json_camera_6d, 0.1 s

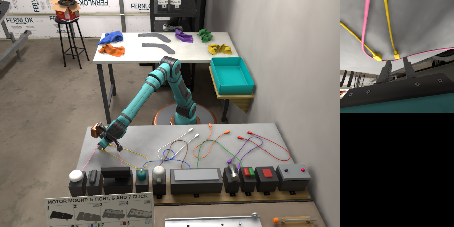R -396 188 1581, -53 47 71, -43 58 -69, 32. Camera 1209, 1 -76 -65
{"arm": {"position": [-0.396, 0.188, 1.581], "rotation": [0.736, 0.669, 0.106, -0.427, 0.580, -0.694], "gripper": 0.032}}

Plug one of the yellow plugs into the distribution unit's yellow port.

{"arm": {"position": [-0.396, 0.203, 1.593], "rotation": [0.736, 0.669, 0.104, -0.427, 0.578, -0.695], "gripper": 0.032}}
